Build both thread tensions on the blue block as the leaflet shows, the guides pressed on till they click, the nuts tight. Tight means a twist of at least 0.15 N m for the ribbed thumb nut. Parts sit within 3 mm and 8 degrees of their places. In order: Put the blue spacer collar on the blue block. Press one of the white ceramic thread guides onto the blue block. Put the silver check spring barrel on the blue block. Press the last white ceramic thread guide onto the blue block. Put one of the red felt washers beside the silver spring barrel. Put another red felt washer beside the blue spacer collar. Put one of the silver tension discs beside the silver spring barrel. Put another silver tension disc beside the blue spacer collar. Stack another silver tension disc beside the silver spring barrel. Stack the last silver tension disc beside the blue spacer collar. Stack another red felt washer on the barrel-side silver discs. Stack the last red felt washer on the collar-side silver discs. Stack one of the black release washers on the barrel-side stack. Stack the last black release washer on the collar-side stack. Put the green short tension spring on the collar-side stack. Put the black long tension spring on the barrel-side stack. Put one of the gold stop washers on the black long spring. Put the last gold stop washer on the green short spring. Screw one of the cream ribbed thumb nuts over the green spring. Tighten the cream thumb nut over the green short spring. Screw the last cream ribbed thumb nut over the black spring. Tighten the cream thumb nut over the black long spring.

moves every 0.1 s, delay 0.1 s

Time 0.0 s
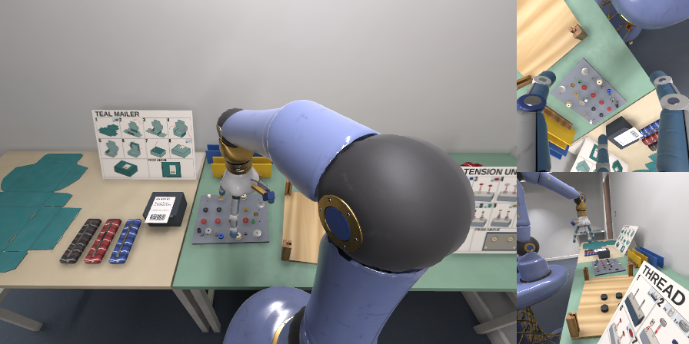C544 R487626343499600501405500469142t500418647i571541647m429541647e521536275

hold
R500497500
R500490500e500491500
R500482500e500482500
R500477500e500477500
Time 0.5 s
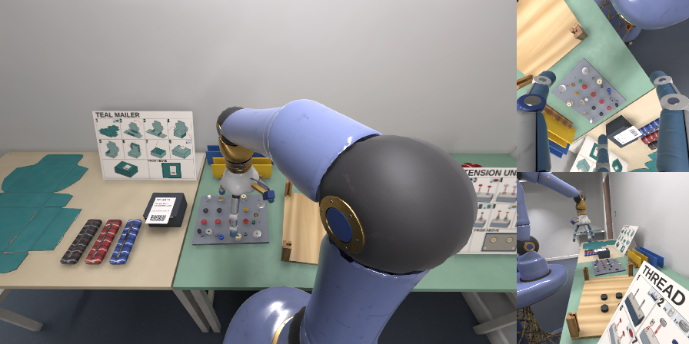C544 R487625343499600501405500469142t500418647i571541647m429541647e521537275

R500477500e500478500
R500479500e500478500
R500487500e499483501
R500495500
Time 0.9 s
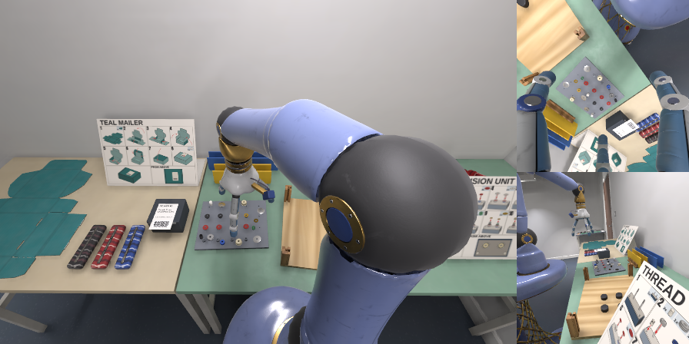C544 R487626343499600501405500469142t500418647i571541647m429541647e521537275

hold
hold
hold
hold
B502497500
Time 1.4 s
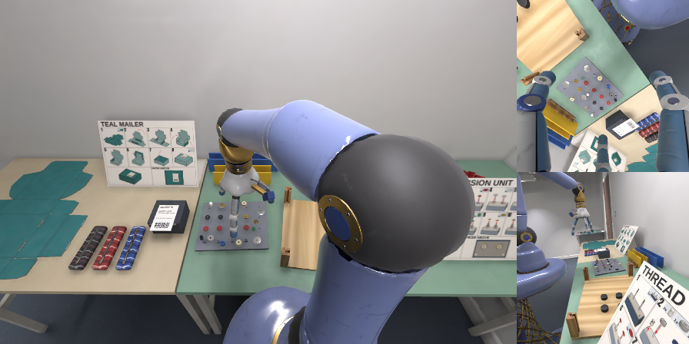C544 R487626343499600501405500469142t500418647i571541647m429541647e521536275

B506486500
B512473500
B516465500
B515467500
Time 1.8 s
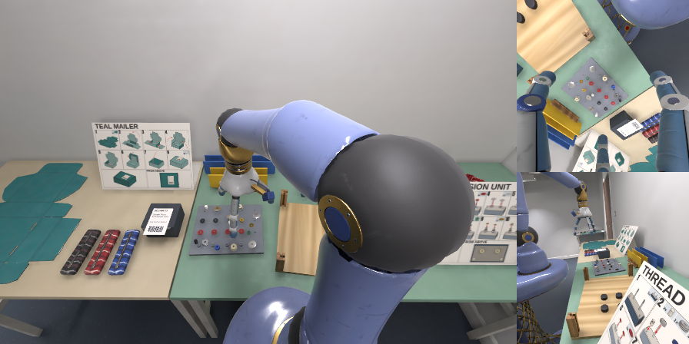C544 R487626344500600501405500469142t500418647i571541647m429541647e522536275

B510479501
hold
hold
hold
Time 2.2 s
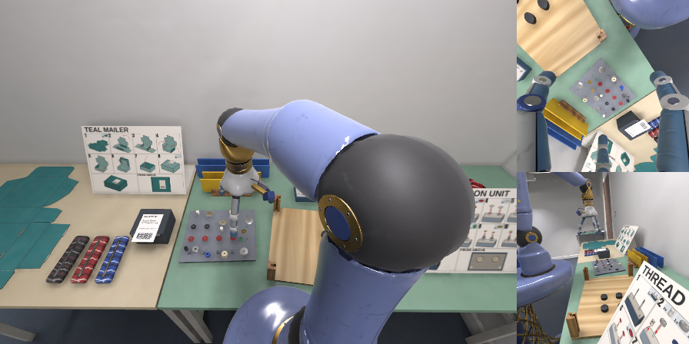C544 R487626343499600501405499469142t500418647i571541647m429541647e521536275

hold
hold
hold
hold
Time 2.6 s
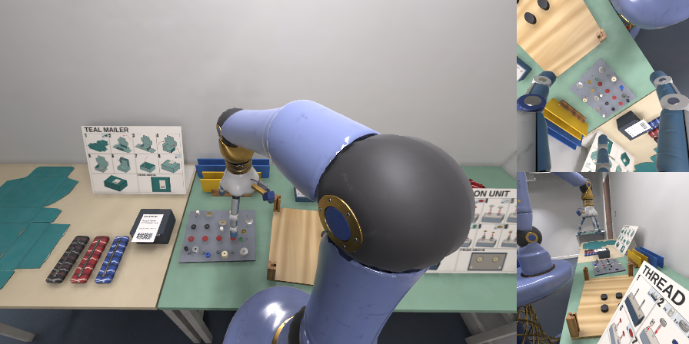C544 R487626343499600501405500469142t500418647i571541647m429541647e521536275

hold
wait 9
R493508500500507500500t500505500i495497500m505497500
R484518500500513500500t500511500i491495500m509495500
R477531500500516500500t500511500i490494500m510494500
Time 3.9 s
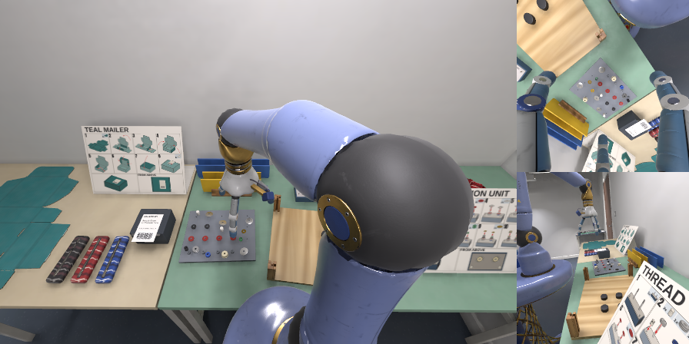C544 R486627344499600501404499473142t500420647i569540647m431540647e520536276

R473540500500516500500t500509499i491495499m509495499
R472545500500517500500t500507500i491495500m509495500
R472547500500517500500t500505500i490495500m510494500
R472548500501516500500t500506500i490494500m510494500
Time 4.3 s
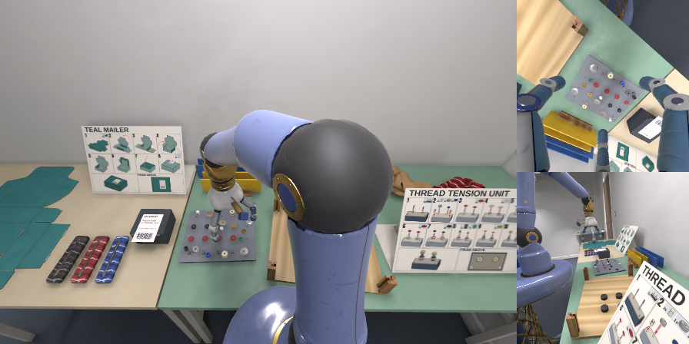C544 R475643344500600500400500496116t500433647i556533647m444533647e512538285

R472548500501516500500t500507500i490494500m510494500
R472548500501516501500t500508500i490494500m510494500
R473547500501516501500t500508500i490494498m510494498
R475545500501516501500t500508500i490494494m510494494
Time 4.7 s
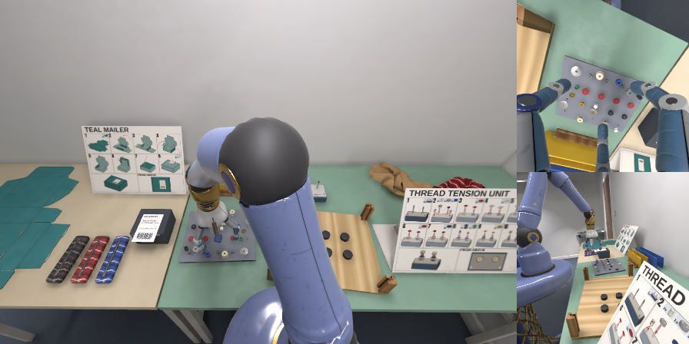C544 R463663344501600500402501520091t500442647i544526647m456525647e498545296

R477541501501516501500t500508500i490494490m510494490
R483532501500514501500t500508500i489494488m511494488
R490522500500511501500t500511495i490494492m510494492
R495511500501506501500t500512491i490494496m510495496
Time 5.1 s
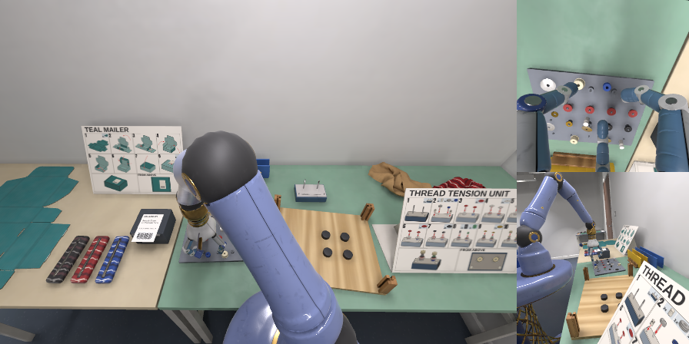C544 R454680344501600499409501541063t500452647i530517637m470517637e485555303

R498504500t500512489i492495499m508496499
Rt500512490i495497499
R500500500500500500500t500509495
Rt500507498
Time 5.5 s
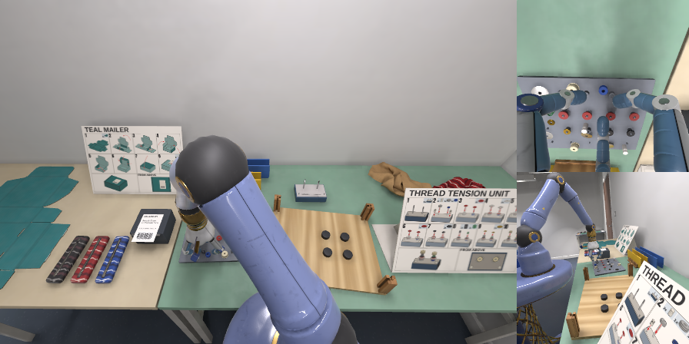C544 R453683344500600500411500546037t500468635i520511633m480512633e483556304

Rt500505500
Rt500505500
hold
hold
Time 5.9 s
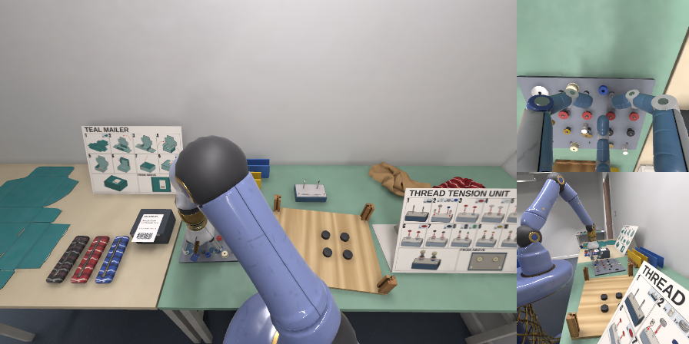C544 R452683344500600500411500546030t500476633i520511632m481511633e482556304

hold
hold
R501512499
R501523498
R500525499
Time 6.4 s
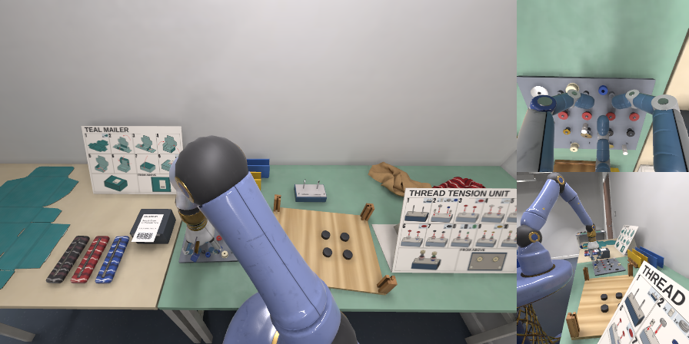C544 R452685344500600500411500546029t500478633i520511632m481511633e482557305

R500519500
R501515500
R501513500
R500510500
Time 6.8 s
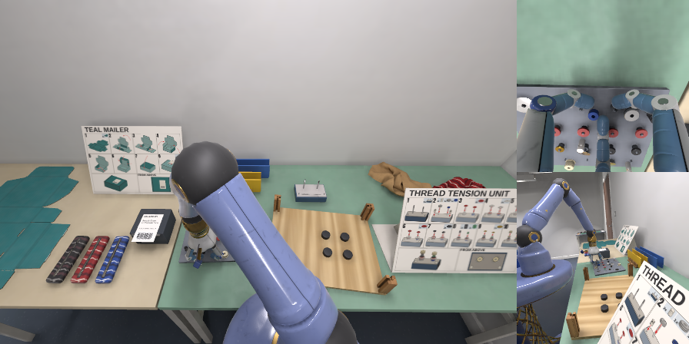C544 R453693344500600500411500546029t500478633i520511632m481511633e478562309

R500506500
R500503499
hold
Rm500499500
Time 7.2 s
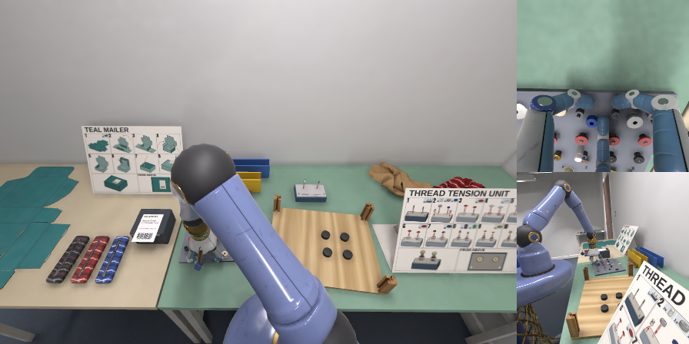C544 R452697344500600500411500546028t500478633i519511632m481511632e477564310

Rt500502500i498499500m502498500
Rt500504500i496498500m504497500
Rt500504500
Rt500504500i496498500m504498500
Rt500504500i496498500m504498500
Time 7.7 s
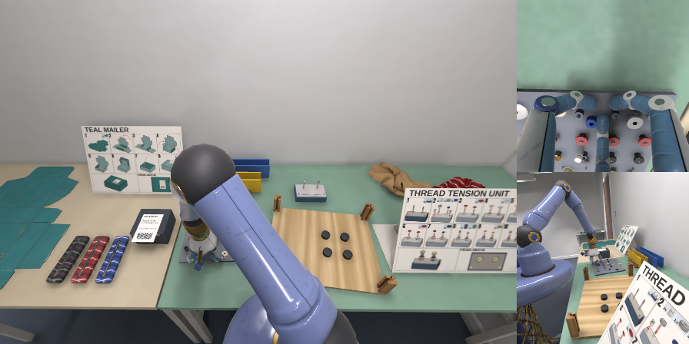C544 R452697343500600500411500546021t500482632i517510632m484509632e477564310

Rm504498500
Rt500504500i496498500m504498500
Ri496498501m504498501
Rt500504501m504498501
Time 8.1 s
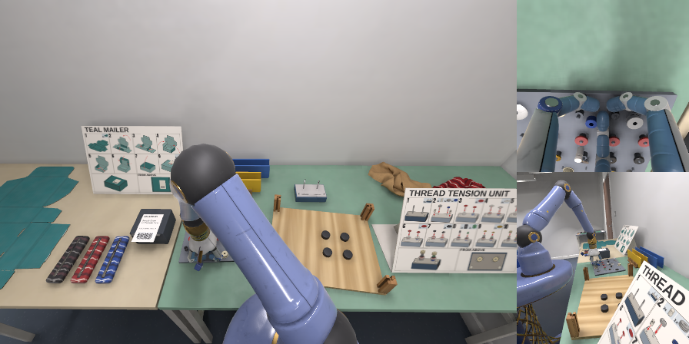C544 R453697343500600500411500546011t500487632i512507632m489506632e477564310

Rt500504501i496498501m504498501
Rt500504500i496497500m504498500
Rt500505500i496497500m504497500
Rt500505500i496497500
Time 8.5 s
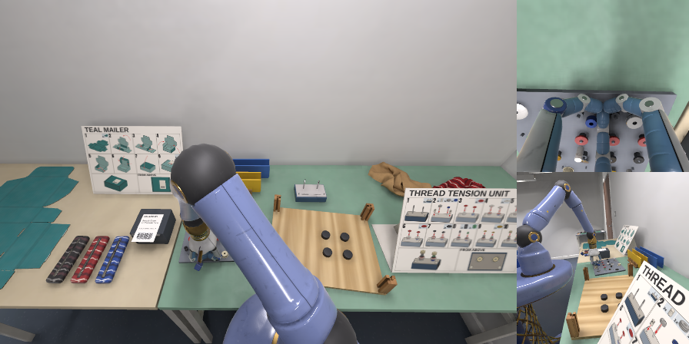C544 R452697343500600500411500546001t500491633i508504633m493504633e477564310

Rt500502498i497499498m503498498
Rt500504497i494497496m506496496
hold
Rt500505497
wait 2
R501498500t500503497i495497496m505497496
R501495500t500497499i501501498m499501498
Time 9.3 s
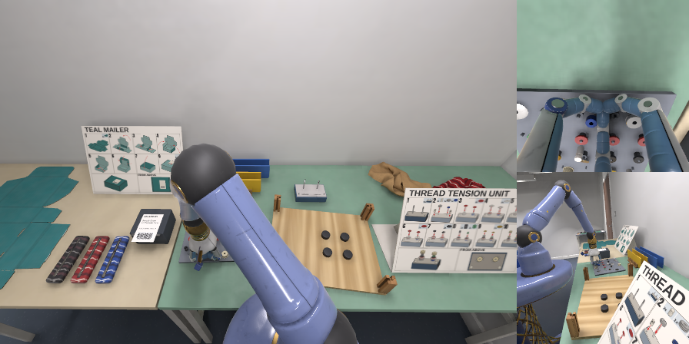C544 R452697343500600500411500546000t500492633i507504633m494504633e477564310

R500492500t500491499i507504499m492505499
R500491500t500489500i510506500m490506500e500495493
R500490500i508505501
R500491500500501500500
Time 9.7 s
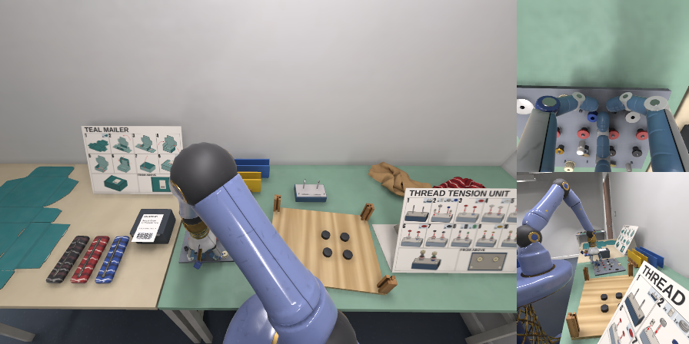C544 R453693343500600500411500546017t500483632i514508632m486508632e478562309

R500491501500508500500
R500491501500516500500
R501491502500520500500
R502492502500520500500
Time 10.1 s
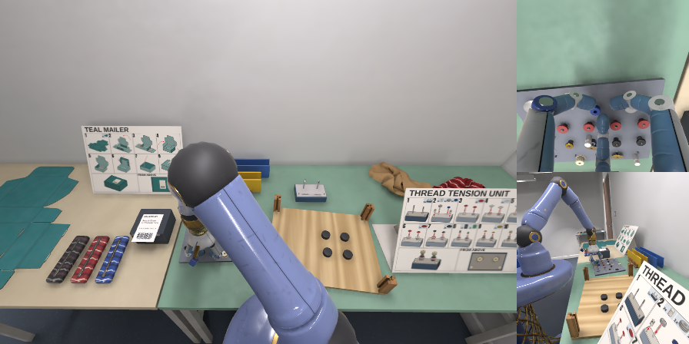C544 R453690344500600500420500559023t500480632i517510633m484510633e479560306

R502492503500520500500
R502493504500520500500
R503493505500520500500
R504494505500520499500
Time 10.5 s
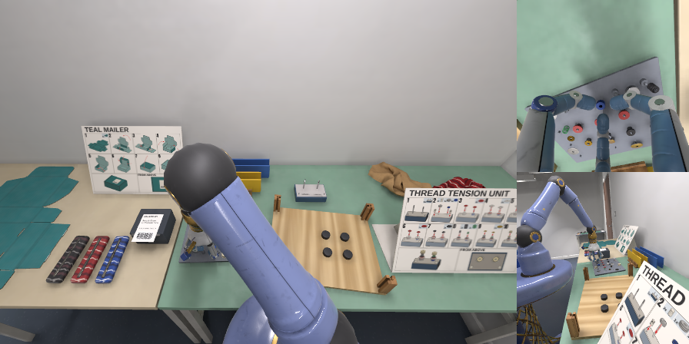C544 R453687345500600500437500578023t500480632i517510633m484510633e478559304

R503494505500520499500
R503495506501520500500
R504495507501520500500
R505496506500520500500
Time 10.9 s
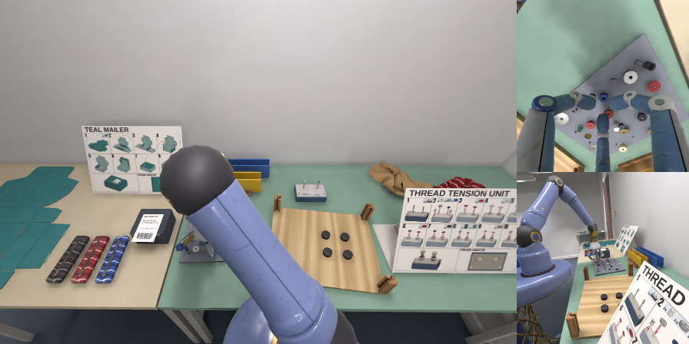C544 R455684347500600500466500594023t500480632i517510633m484510633e478558302

R504498506500517500500
R504500506500513500500
R502500504500507500500
R501500501
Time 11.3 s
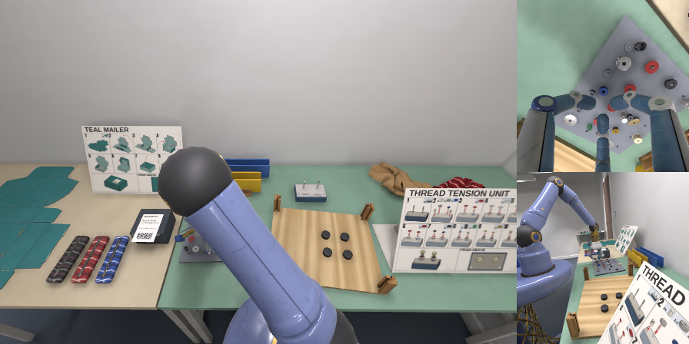C544 R457683350500600500488500599023t500480632i517510633m484510633e477559302

R500500500
hold
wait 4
R500511499
R500521499
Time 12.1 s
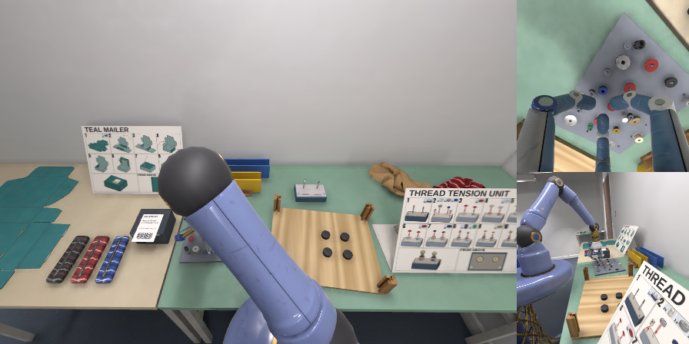C544 R457684350500600500488500599023t500480632i517510633m484510633e477559302

R501521499
R501515500
R501513500
R500513500
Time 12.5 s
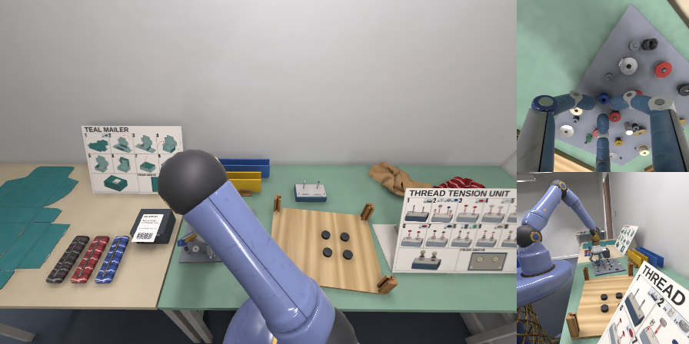C544 R457691350500600500488500599023t500480632i517510633m484510633e474563305

R500510500
R500506500
R500503500
hold
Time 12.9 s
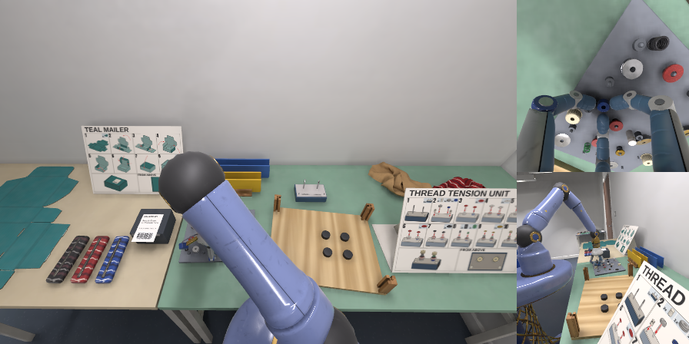C544 R457696350500600500488500599023t500480632i517510633m484510633e473566308

hold
Rt500503500i498498500m502498500
Rt500505500i496497500m504497500
Rt500505500i496497500
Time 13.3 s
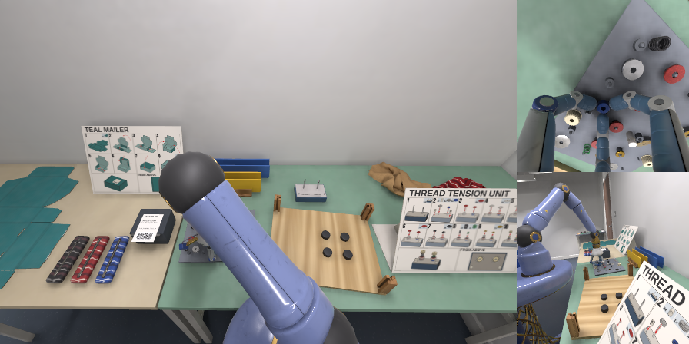C544 R457696350500600500488500599020t500482632i516509633m484509633e473566308

Rt500504500i495498500m505498500
Rt500499500i499500500m501500500
Rt500501498i497498497m503498497
Rt500502498i495497496m505497496
Rm504498497
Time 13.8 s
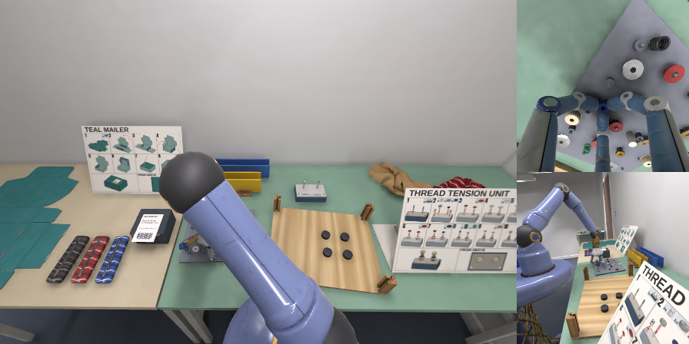C544 R457696350500600500488500599014t500485632i513507633m487507633e473566308

Rt500503499m504498498
hold
hold
R500496500
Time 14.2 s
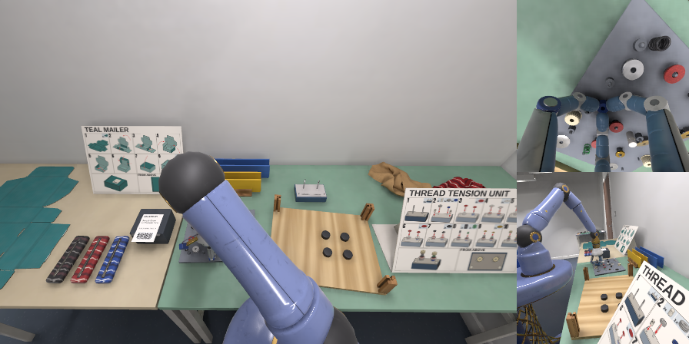C544 R457696350500600500488500599013t500485632i513507632m488506632e473566308

R500491500
R501485500
R504480502
R513475509500501500500
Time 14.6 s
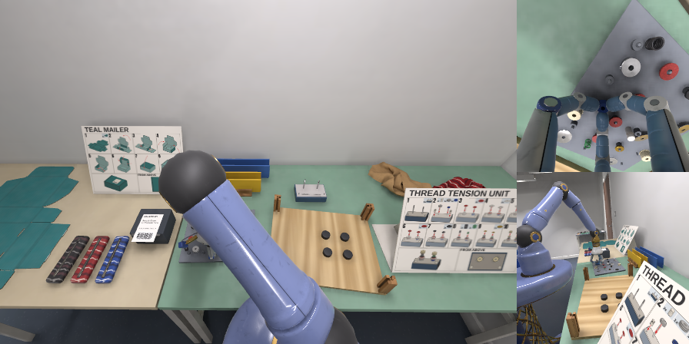C544 R457693350500600500488500599013t500485632i513507632m488506632e474564306

R525472516
R534472521
R539475525e520489504
R542478527
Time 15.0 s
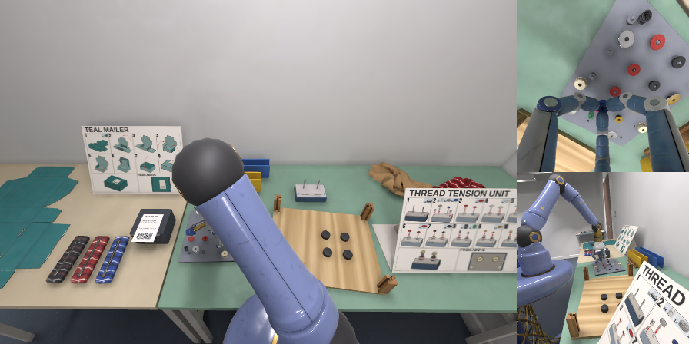C544 R466681356499600500489500599013t500485632i513507632m488506632e482557305

R543481527499501499500
R544483528
R544484528
R544486528
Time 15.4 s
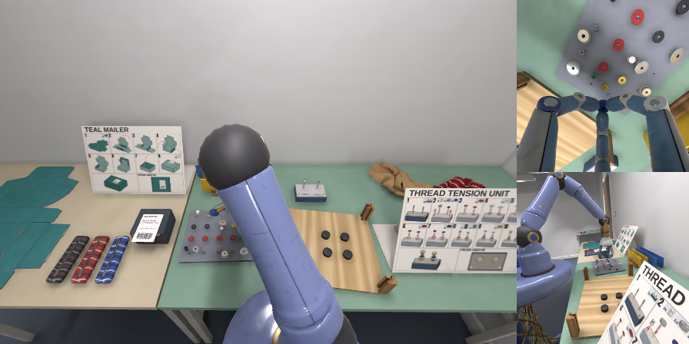C544 R484673367500600499490501599013t500485632i513507632m488506632e491554309

R545487529
R545489529500501500500
R545491529
R545492529
